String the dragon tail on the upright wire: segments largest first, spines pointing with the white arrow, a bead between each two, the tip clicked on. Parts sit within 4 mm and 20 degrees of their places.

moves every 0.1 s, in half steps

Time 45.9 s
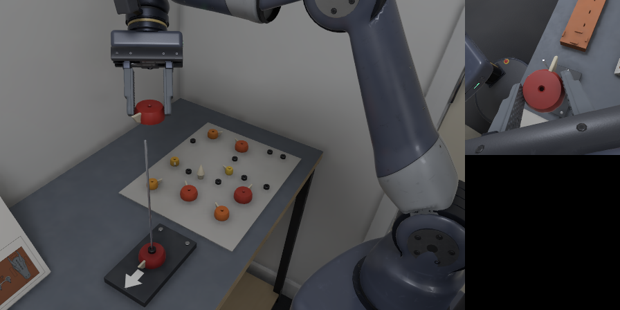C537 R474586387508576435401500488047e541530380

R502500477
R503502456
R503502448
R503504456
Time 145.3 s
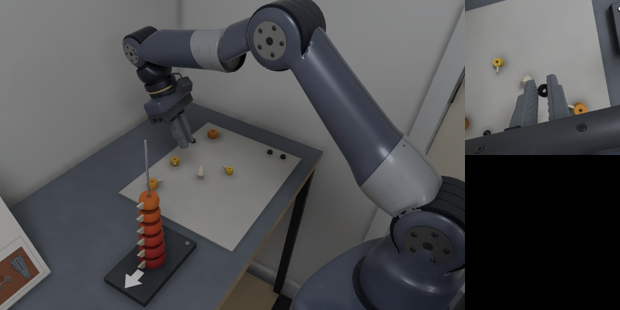C537 R486633434536592482454501411014e527552396

R489432422512552523500
R485432417510556515500
R485430417504558507500
R485430417497556499500
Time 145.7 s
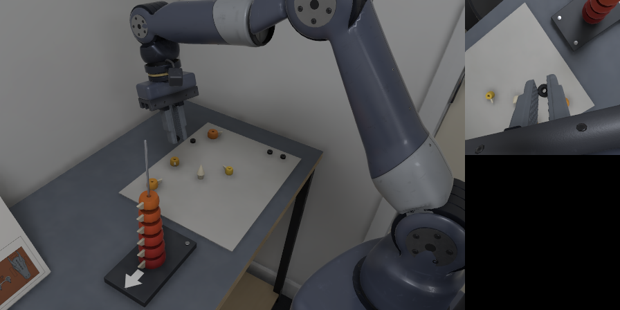C537 R482618415519595476421500438014e537535385

R484428415490556495500
R485430420482554490500
R485434424475552490500
R486436429469550491500
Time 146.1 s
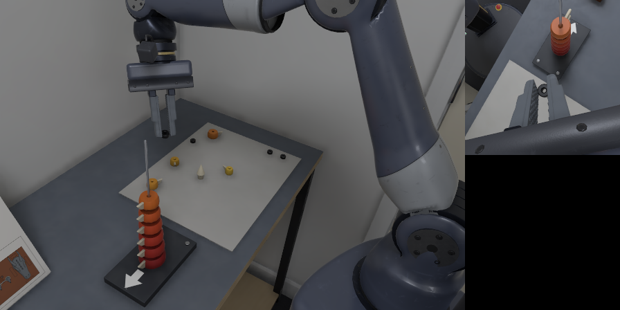C537 R478603398511589457403500475014e541529380

R487436430465548494500
R487438435466540495500
R488440436470534498500
R492452446481520500500
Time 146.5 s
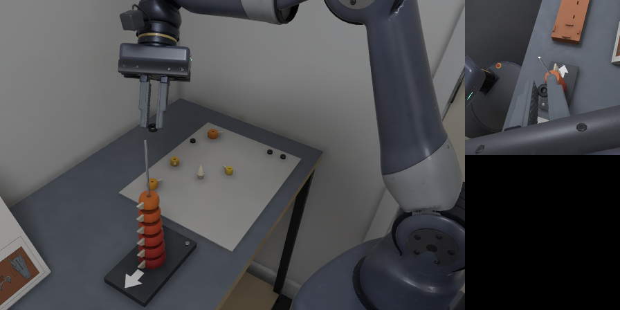C537 R475590384498577436400500504014e546526377

R494464461491508501500
R498480478
hold
hold
hold
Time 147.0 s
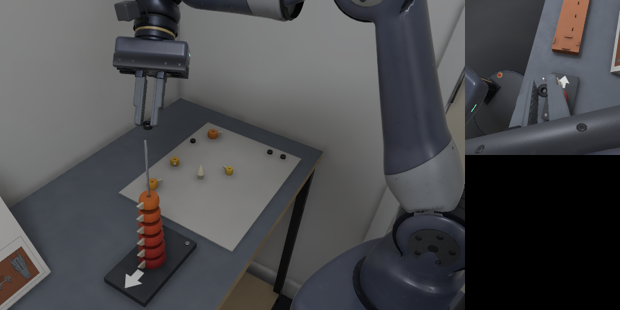C537 R474587380497575434400500505014e547524375

R502500492
R503502482
R502502477
R502504480
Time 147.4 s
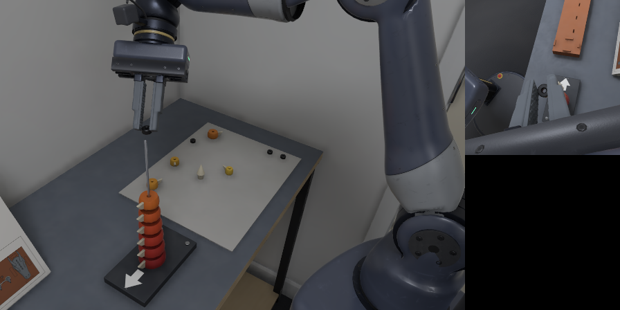C537 R474588377497575434400500505014e548524373

R501504487
R502504496
R503508501
R503512501
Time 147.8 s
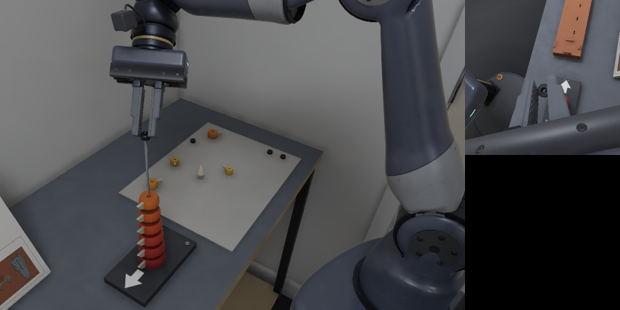C537 R474589375497575434400500505014e548524373

R503518501
R503528501
R503544501
R502556499
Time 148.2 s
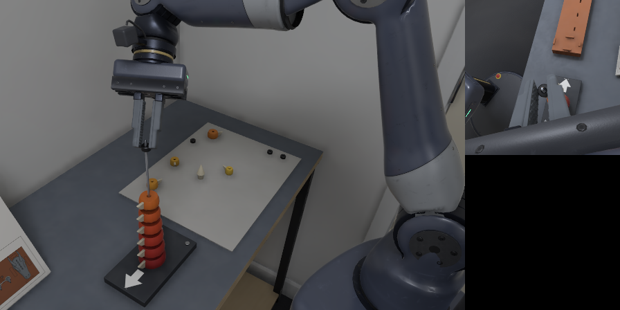C537 R474596375497575434400500505014e546525374

R502570499
R503578501
R503572501
R503560501
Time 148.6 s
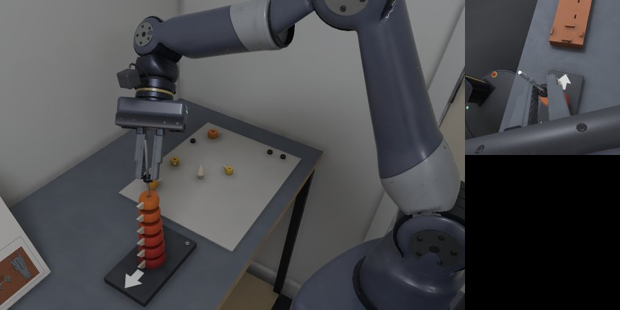C537 R474610375497575434400500505014e541528376

R503544501
R503530501
R503514501
hold
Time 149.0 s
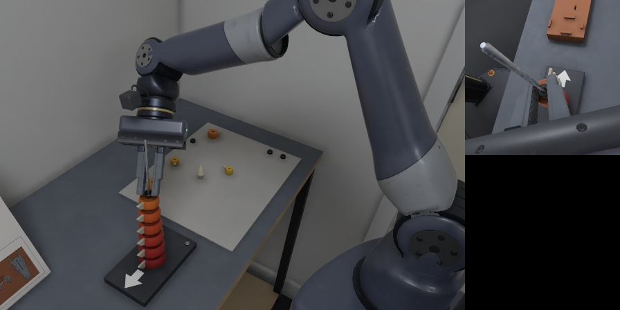C537 R474620375497575434400500505014e539530378

hold
R502500499500500500533
hold
R502498499
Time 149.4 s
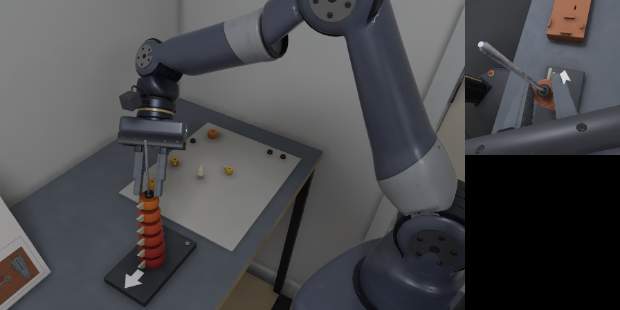C537 R474620375497575434400500505028e539530378

R503496501
hold
hold
R502498511
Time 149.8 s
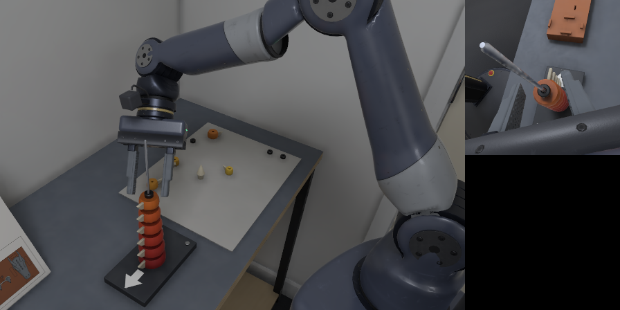C537 R474620375497575434400500505047e539530378

R505496530
R506494555501494502500
R508494580504486500500
R511498592507474500500
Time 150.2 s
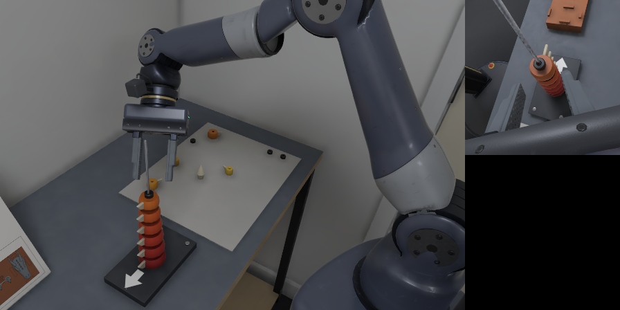C537 R475619387500576436400500500047e537533383

R516506592513458501500
R519514590515448502500
R522520588515444505500
R524524587513442506500
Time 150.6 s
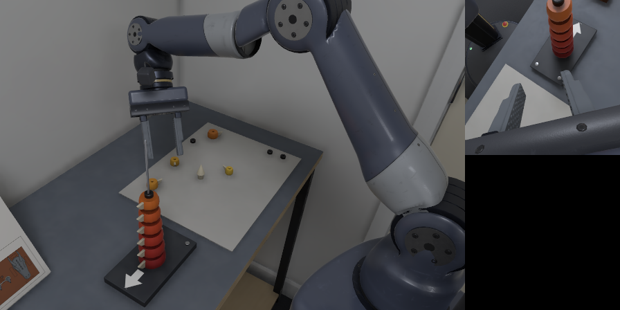C537 R479622407520583447406500465047e531542391

R526528586510442505500
R527530587509440506500
R526530586508442505500
R526530586505442504500
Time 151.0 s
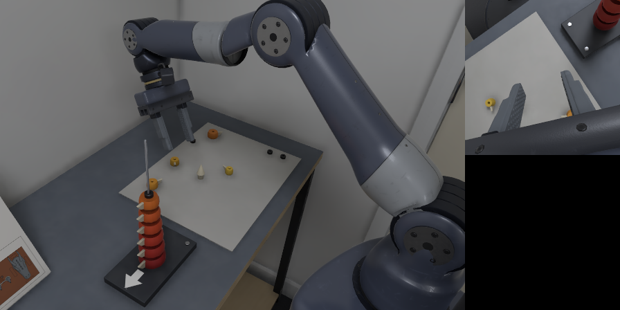C537 R484628426536587465430500428047e527551396

R526530586502442503500
R526530590502440499500
R524532591501440497500
R523532589500440496500
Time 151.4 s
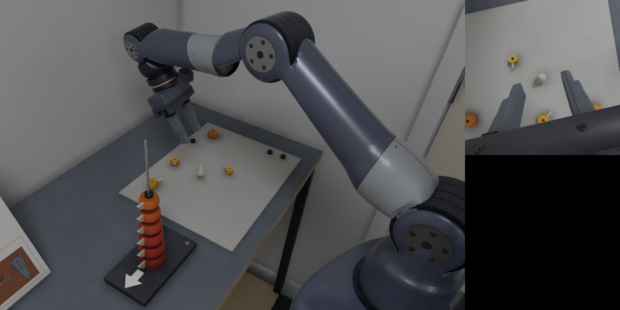C537 R490635446547587484468500405047e524561402

R521528586500440493500
R522530588501440490500
R522530588501442487500
R520530587503442486500
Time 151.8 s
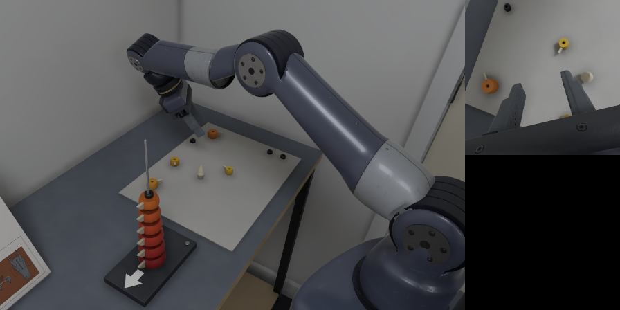C537 R495642464556583506511500401047e523570407

R518530588505442485500
R518532585506448487500
R520536587507456489500
R518534576506470494500
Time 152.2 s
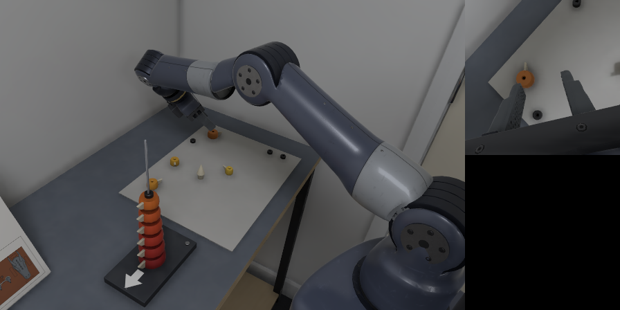C537 R499649483557577530547499411047e523576410

R512528556503484498500
R510518534
R503508512
R501500502
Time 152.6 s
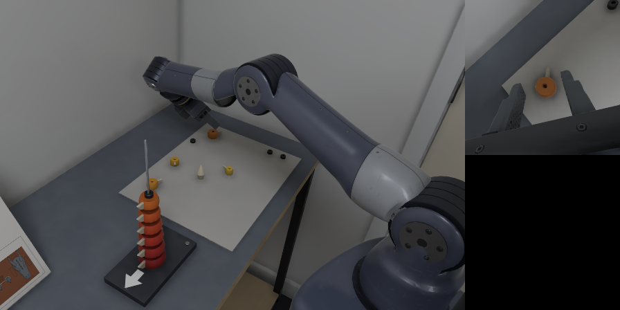C537 R501654492556575534552500415047e524582414

hold
hold
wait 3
R501498497
hold
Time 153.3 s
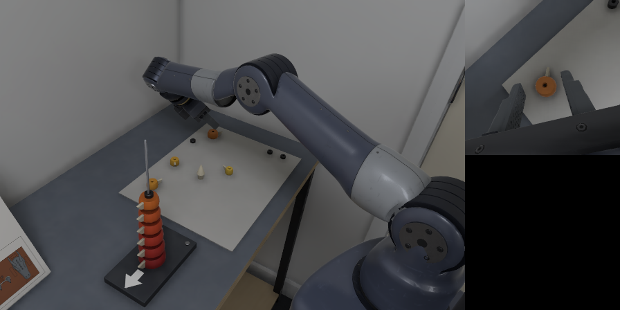C537 R500654491556575535553500415047e524582414

hold
hold
R508510505
R514524510
R515538512
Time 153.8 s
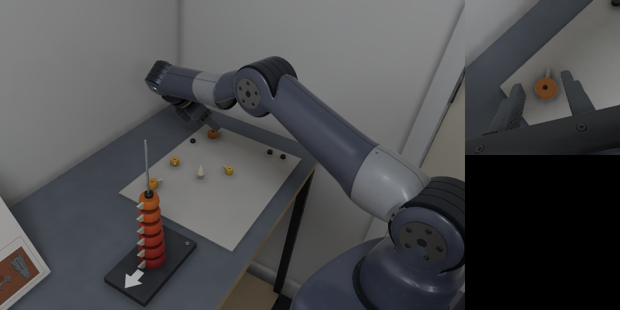C537 R502658493556575535553500415047e524584414

R514544510
R509538506
R504528502
R502514499
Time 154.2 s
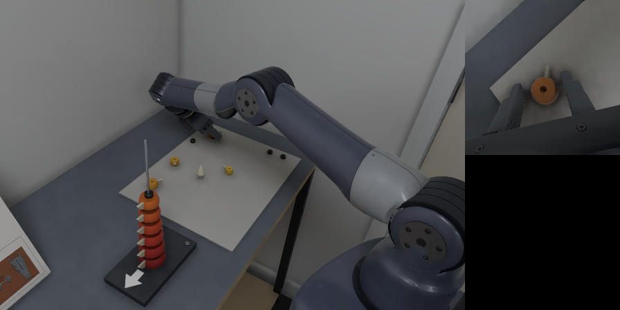C537 R503665494556575534553500415047e524589416

R502504499
hold
hold
R502498499500500500460
R502498499500500500460
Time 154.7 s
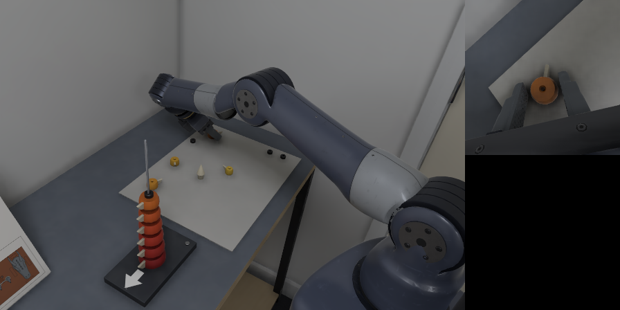C537 R503666494556575535553500415036e524590416

R502498499500500500460
hold
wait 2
R503486501
R503466501
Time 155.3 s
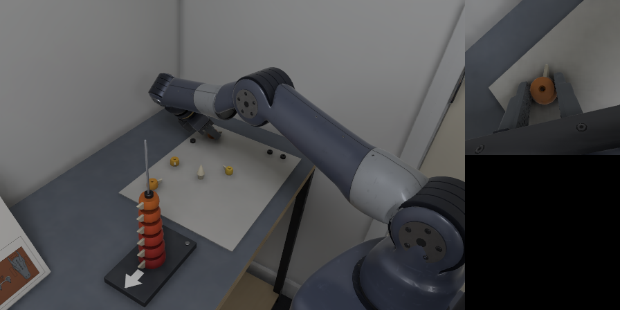C537 R503665494556575535553500415031e524589416

R501440494498502501500
R498420482499504503500
R495410465497514507500
R492414443491530515500
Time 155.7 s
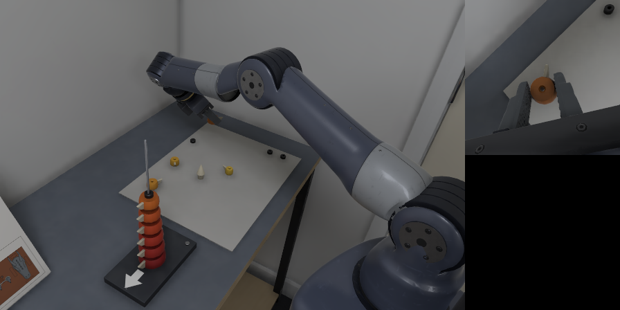C537 R502649490555577531549501413031e525578413

R489428431489544524500
R488438425491550527500
R486446419493552526500
R484452415494554525500
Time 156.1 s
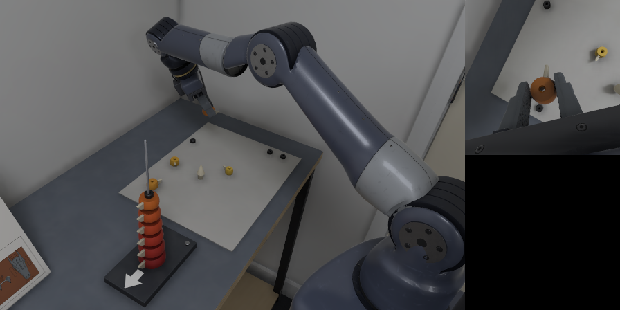C537 R499635475547588508516501401031e529564410

R484454411496556524500
R482454407499558522500
R480454404502558518500
R479452402503560512500
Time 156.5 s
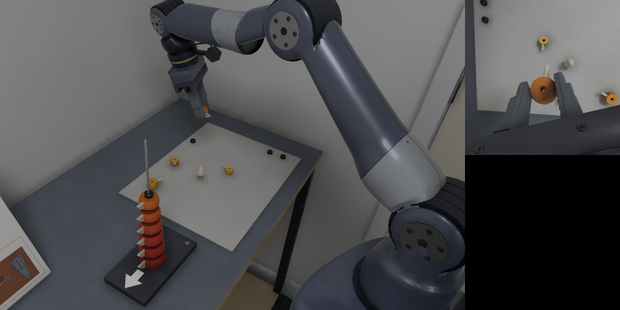C537 R494625455532594492473501404031e534548402

R479452402503560508500
R477450403499560503500
R477450403496560498500
R475450405494560494500
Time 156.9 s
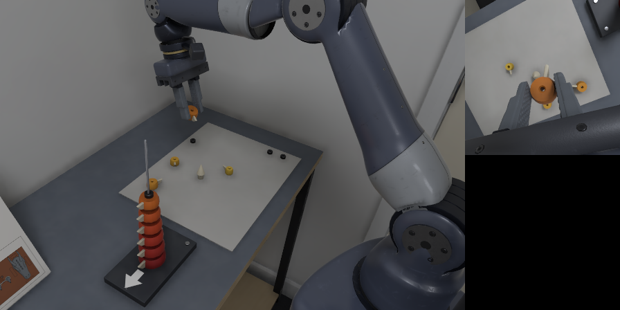C537 R489614434523595480434501425031e538538392

R476450406489560493500
R476452409485558491500
R478452412479556490500
R477452415476554492500
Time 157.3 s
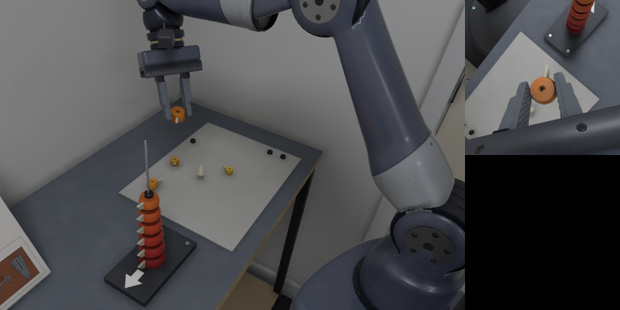C537 R483604414517591461408500460031e539534386

R478454417474554493500
R478454417472554494500
R479454418472548497500
R478452417476540499500
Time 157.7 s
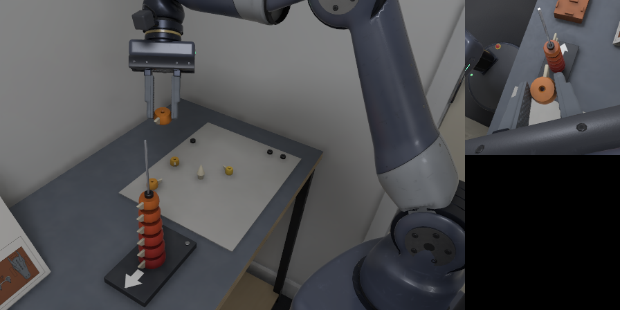C537 R478595399504582443400500493031e544529382

R481456425484528501500
R487468442491514501500
R492480465
R498490485
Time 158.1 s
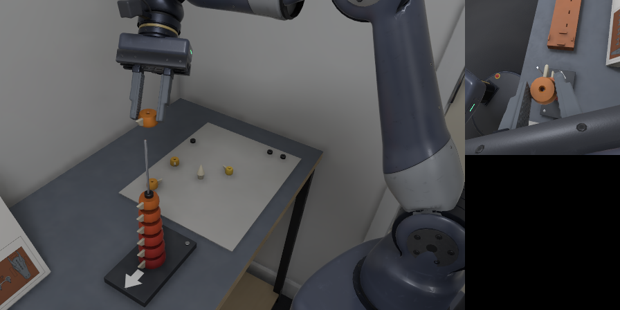C537 R474587384494576435401500510031e547525376

hold
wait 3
R503500501
hold
hold
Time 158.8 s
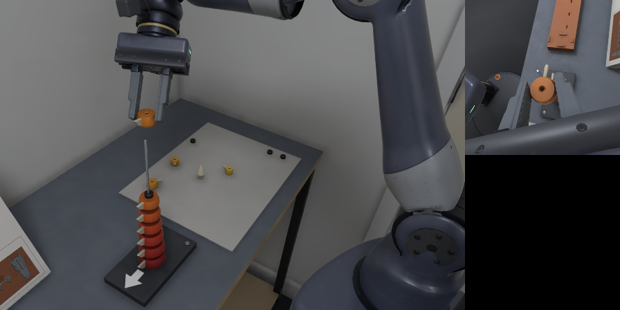C537 R473587383493575435401500510031e547525376

R503498501
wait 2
R505500485
R504500469
R505502464
R504504469
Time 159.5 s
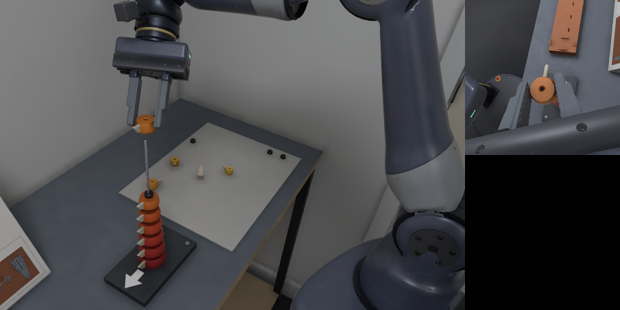C537 R474587378493576435401500510031e549523374

R503504479
R502506489
R502508496
R503510501
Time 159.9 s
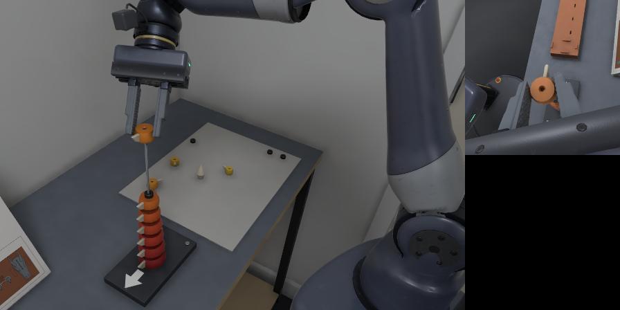C537 R474589375493575435401500510031e549523372

R503518501
R503528501
R503540501
R503552501
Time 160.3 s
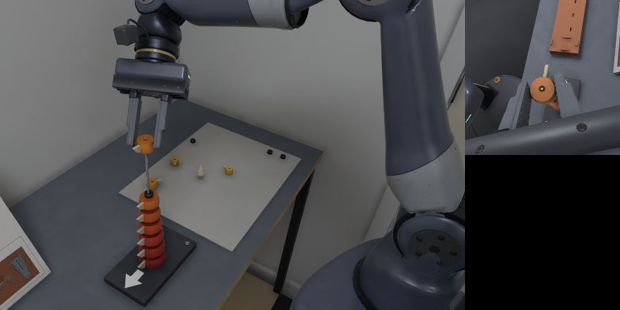C537 R474595375494575435401500510031e548524373

R503564501
R503572501
R503566501
R503556501
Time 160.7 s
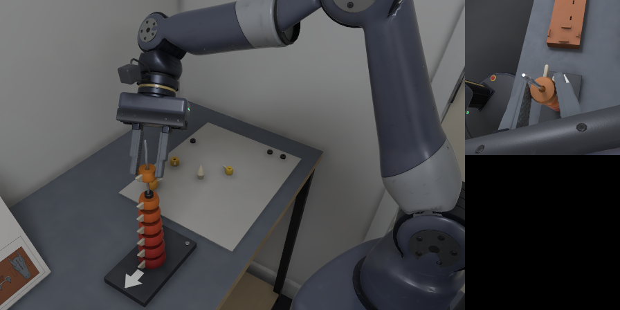C537 R474610375494575435401500510031e543527376

R503540501
R503528501
R502512499
hold
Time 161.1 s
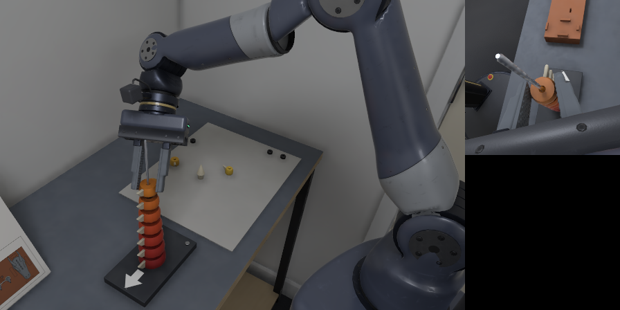C537 R474617375493575435401500510031e541529377

hold
R503498501
R503498501500498500514
hold
hold
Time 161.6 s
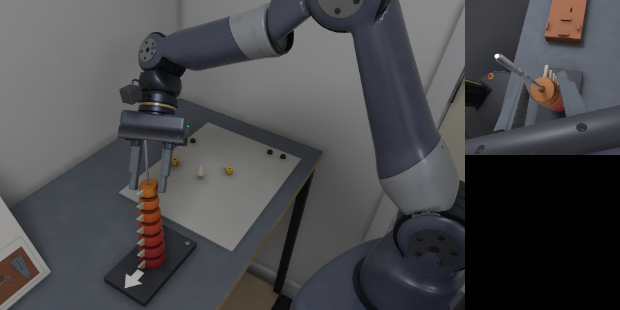C537 R474617375494576435400500509042e541529377

hold
R502498503
R504496521
R506494543
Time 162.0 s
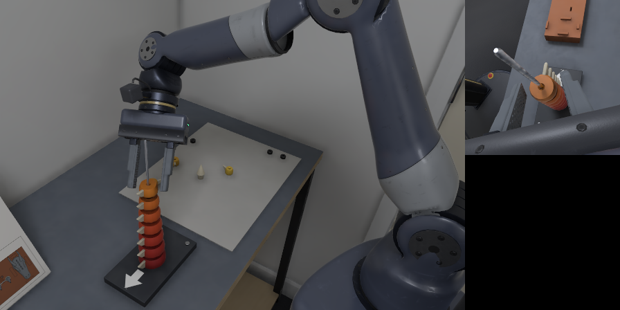C537 R474617377494576435400500509045e541529378

R509494570500504500500
R510496591500510500500
R510506602500518500500
R511516607500524500500
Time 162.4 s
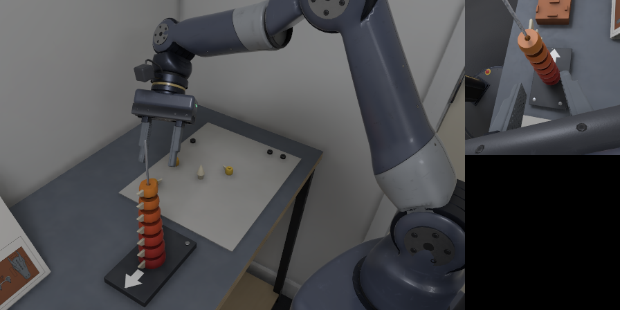C537 R476617396489576435401500517045e541533387

R511526604501528502500
R512534601501528502500
R512538601500528500500
R511540600500528500500
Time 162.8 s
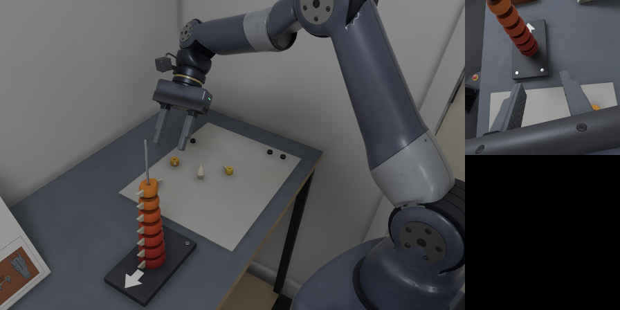C537 R478624419476575439407500537045e543539399

R512540597501528502500
R513542599501528502500
R511542600502530499500
R512542601502530499500
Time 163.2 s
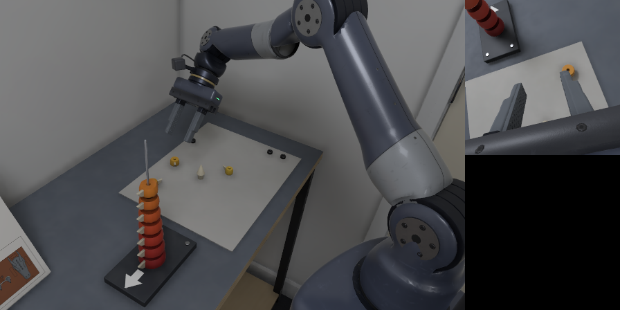C537 R481632438464575444416500554045e545549411

R512542601500528500500
R512542601501528502500
R511542600503528501500
R512542597502528499500
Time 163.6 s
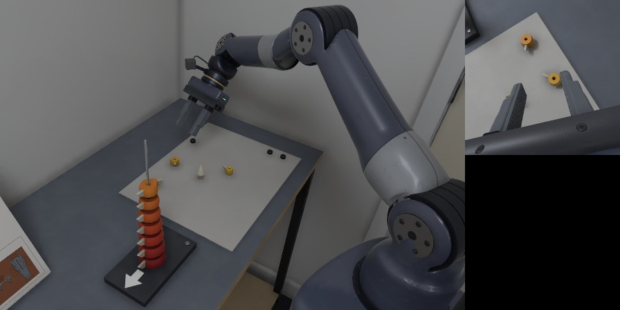C537 R484643464452575455431500573045e548562422

R511542592500524500500
R510540586501518502500
R508534568
R504526544
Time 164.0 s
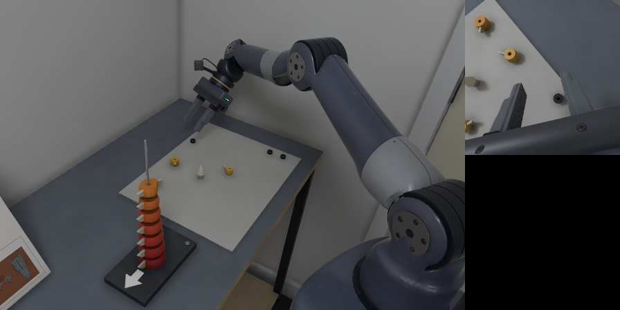C537 R486651481447575461441500581045e550580431

R502512522
R502504506500502500500
hold
R501498497
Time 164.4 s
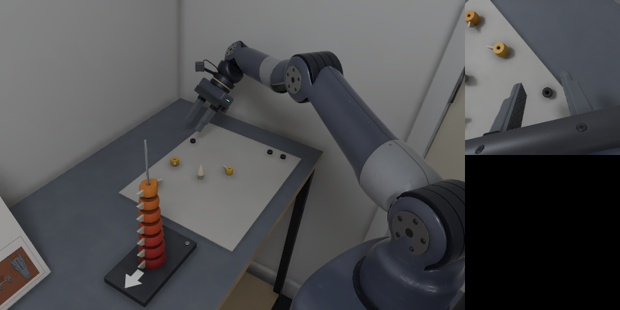C537 R486654485447575462442500581045e550586433

hold
hold
R498498497
hold
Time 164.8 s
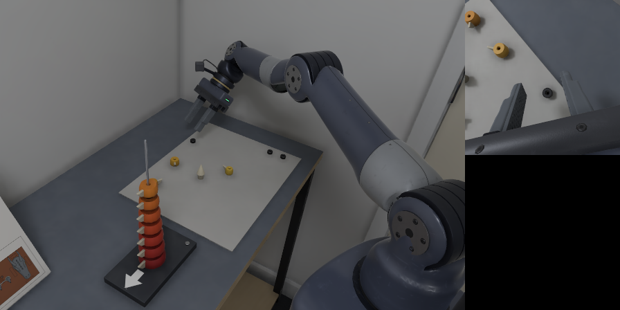C537 R486654485447575462442500581045e550585433

hold
hold
R502512496500504500487
R501526494500506500500
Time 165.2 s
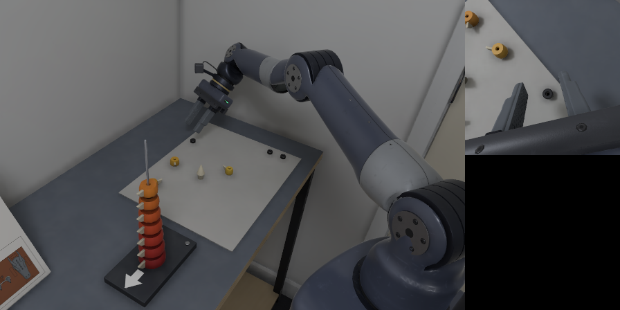C537 R486656484446575463443500582037e550585432

R501538494500508500500
R501542497501510502500
R501538497
R502526499502502499500
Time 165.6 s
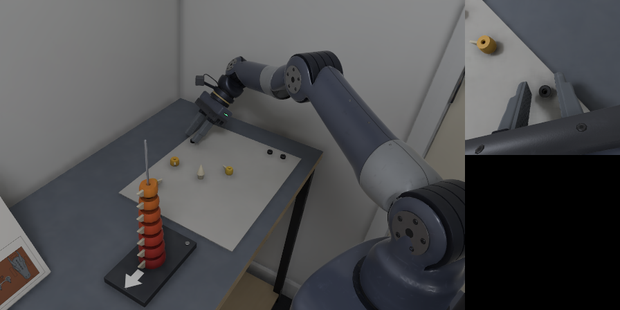C537 R486664484444575465448500585032e550585433

R502514499
R502502499500500500500
hold
hold
hold
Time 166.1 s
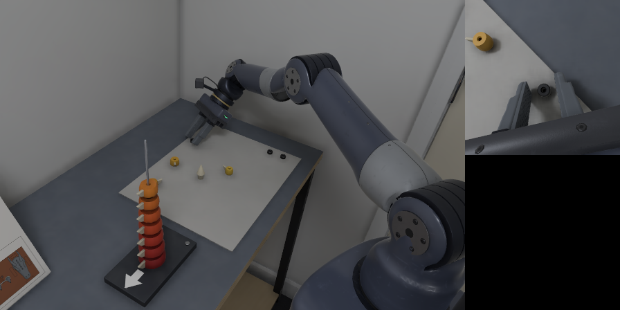C537 R486666484444575466448500585032e550587433

R499498498500500500468
hold
hold
hold
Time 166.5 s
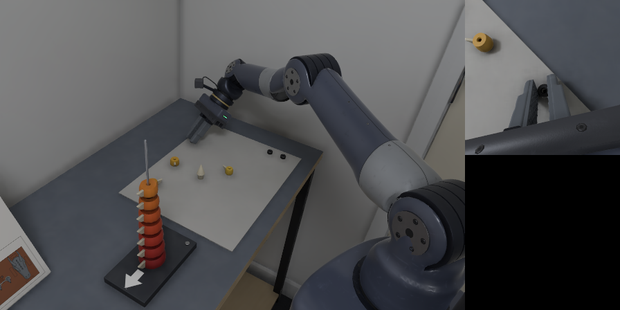C537 R486666484444575465448500585014e550587433

hold
hold
R502494499
R502478499
R503456498
